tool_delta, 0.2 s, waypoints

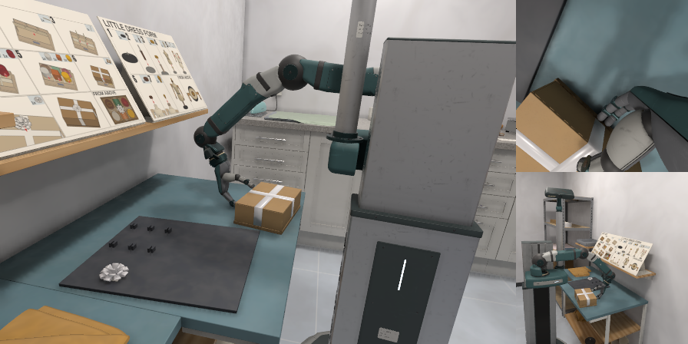R -14 384 971, 90 31 -32, -29 95 11, 62, tips 15 9 125, 21 85 126, 5 87 125. Base. Camera 439, 2 30 95, 100 -6 0

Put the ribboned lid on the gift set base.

R500484488490504504501t500500500i500500500m499502501 B500500500
